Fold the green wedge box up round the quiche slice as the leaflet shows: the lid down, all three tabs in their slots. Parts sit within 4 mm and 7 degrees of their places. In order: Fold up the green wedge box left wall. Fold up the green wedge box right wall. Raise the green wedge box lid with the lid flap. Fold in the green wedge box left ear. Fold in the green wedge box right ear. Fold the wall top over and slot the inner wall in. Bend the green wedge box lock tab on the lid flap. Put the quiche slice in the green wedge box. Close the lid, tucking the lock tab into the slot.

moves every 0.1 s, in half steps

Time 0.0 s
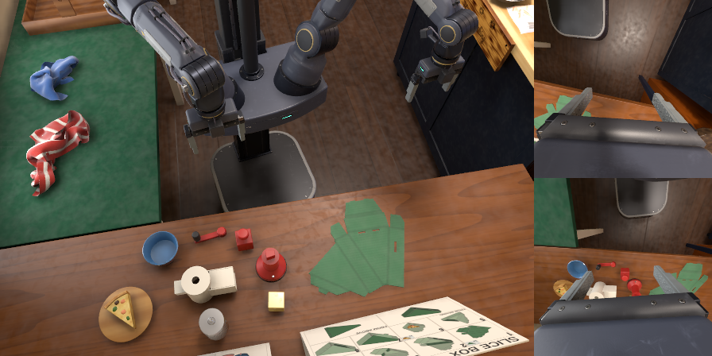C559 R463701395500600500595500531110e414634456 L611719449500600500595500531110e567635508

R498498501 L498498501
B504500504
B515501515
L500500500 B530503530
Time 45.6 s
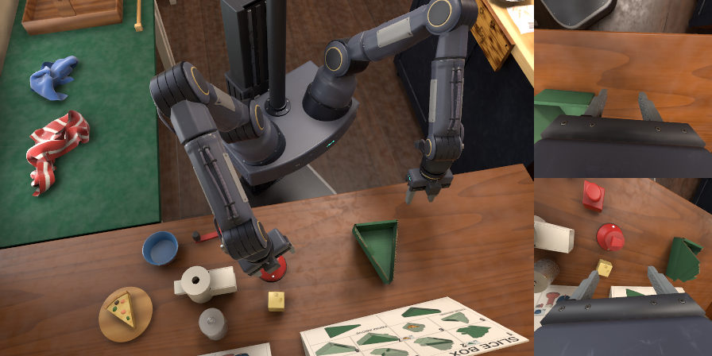C559 R495732328524596512583474549088e453640385 L605762383501599486599500510057e603652450

R387506488495494508500
R386508486495496508500
R387510488495496508500
R385514489495494508500
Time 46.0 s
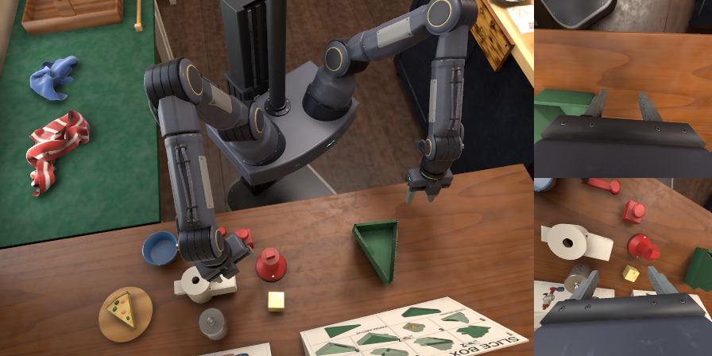C559 R470735325518598510583479552088e450640388 L605762383501599486599500510057e603652450

R388516489495494508500
R391518490495496508500
R390520488495496508500
R390522488495496508500
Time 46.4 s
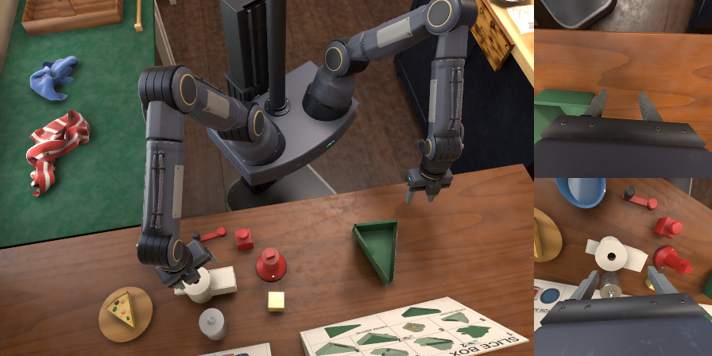C559 R446739323513599507582485556088e447642387 L605762383501599486599500510057e603652450

R390524488495496508500
R392526489495494508500
R392526489495494508500
R392526489494496506500e465530480
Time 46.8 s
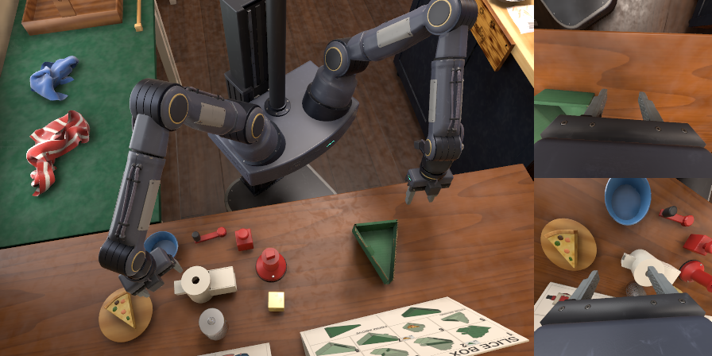C559 R423745320508600505580490559088e442646382 L605762383501599486599500510057e603652450

R391526490494496506500
R388526489495496508500
R390526488494494509500
R392526489494494509500
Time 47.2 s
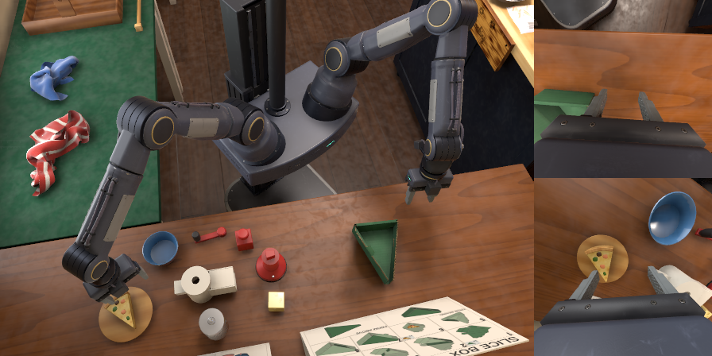C559 R399751317503600502578497563088e434654377 L605762383501599486599500510057e603652450

R411520491494496506500
R431516493496498505500
R462516496
R488516500
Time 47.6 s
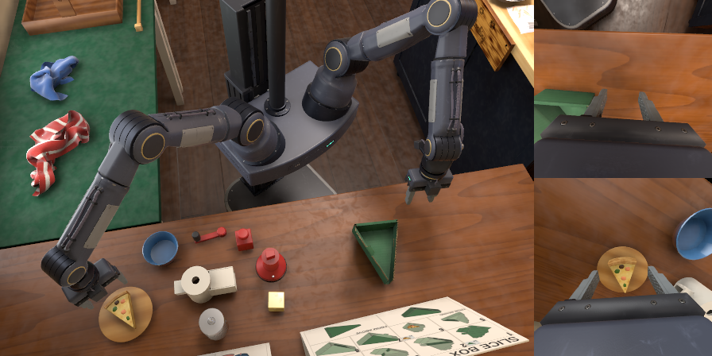C559 R387755316501600500577500564088e428662374 L605762383501599486599500510057e603652450

R501512502
R502506503
hold
hold
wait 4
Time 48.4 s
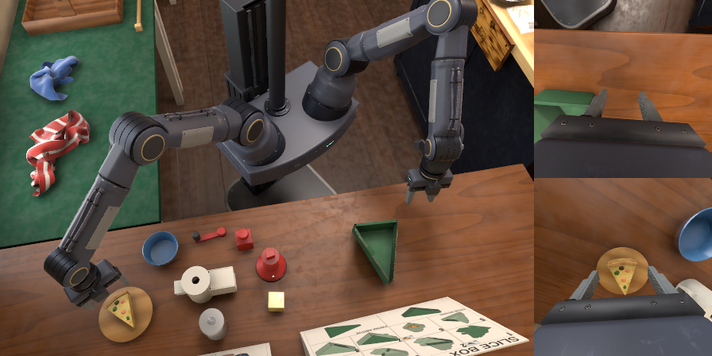C559 R387757316500600500577500564088e428663373 L605762383501599486599500510057e603652450

hold
R500520500500500500503
R501544497
R501558497
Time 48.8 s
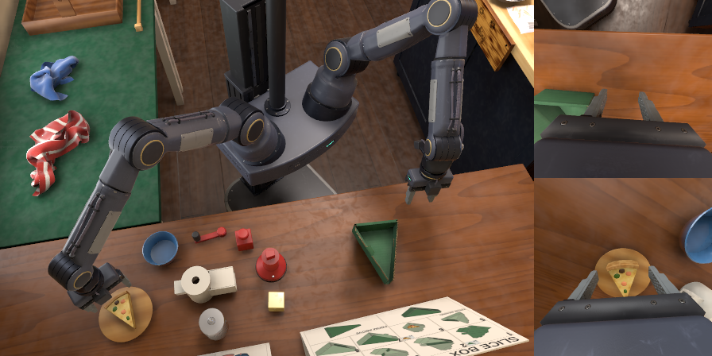C559 R387763315500600500577500564091e427665372 L605762383501599486599500510057e603652450

R499554498500500500497
R501538502
R499520503
R499508503
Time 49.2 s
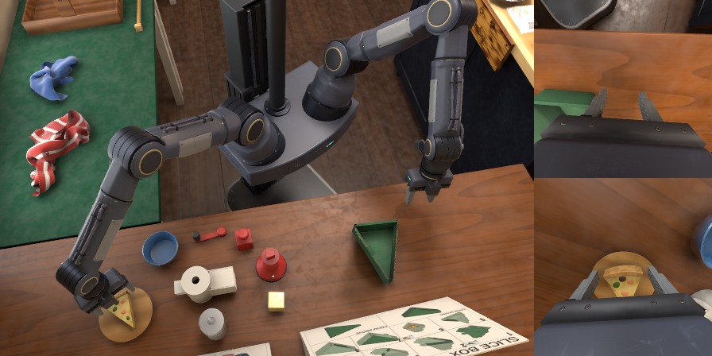C559 R387771315500600500577500564088e425670369 L605762383501599486599500510057e603652450

hold
R501498502
R501498502498500501497
hold
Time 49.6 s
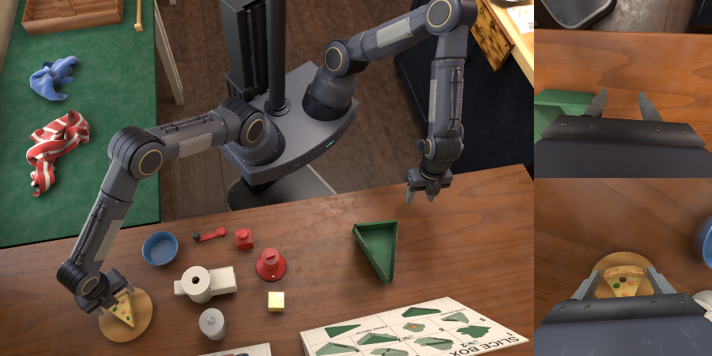C559 R387771315500600500577500564085e425670369 L605762383501599486599500510057e603652450

R502496503500500500497
hold
R499498503500500500497
hold
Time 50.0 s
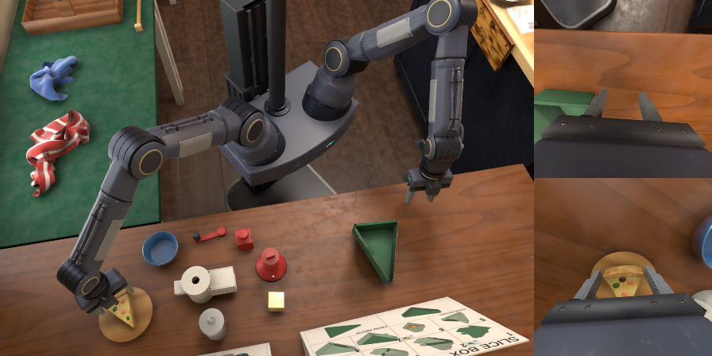C559 R387771315500600500577500564079e425670369 L605762383501599486599500510057e603652450

R499498503500500500497
hold
R501498502500500500497
hold
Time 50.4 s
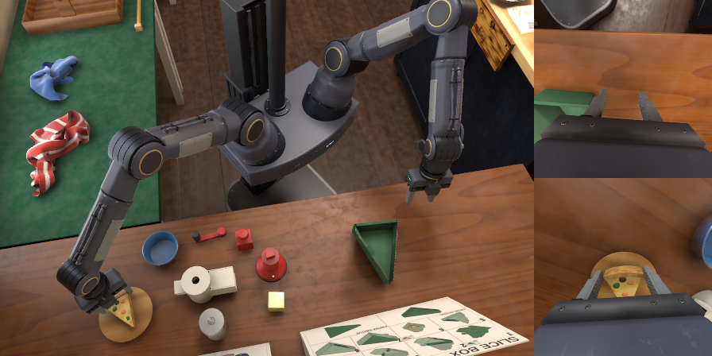C559 R387771315500600500577500564073e425670369 L605762383501599486599500510057e603652450

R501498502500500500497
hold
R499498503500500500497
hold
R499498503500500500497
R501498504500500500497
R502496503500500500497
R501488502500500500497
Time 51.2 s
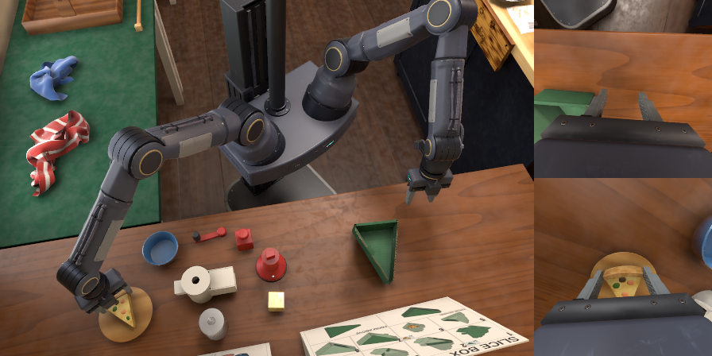C559 R387771315500600500577500564071e425670369 L605762383501599486599500510057e603652450

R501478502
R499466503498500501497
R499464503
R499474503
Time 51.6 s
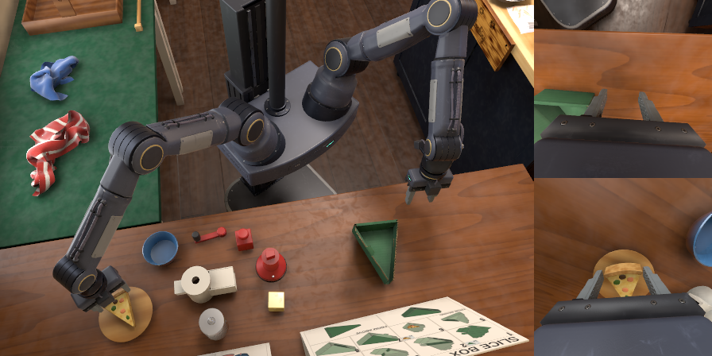C559 R387765315500600500577500564072e426667371 L605762383501599486599500510057e603652450

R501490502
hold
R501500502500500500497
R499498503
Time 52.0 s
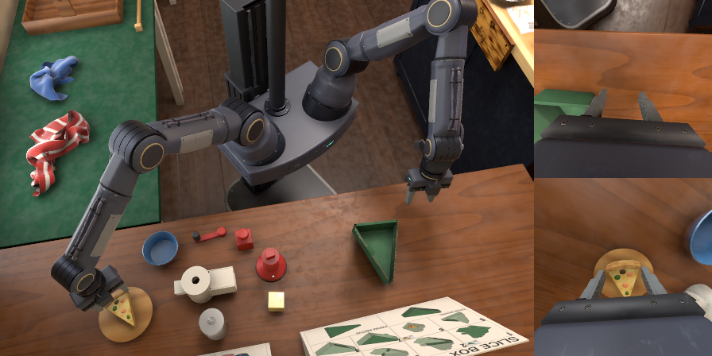C559 R387764315500600500577500564065e426666371 L605762383501599486599500510057e603652450

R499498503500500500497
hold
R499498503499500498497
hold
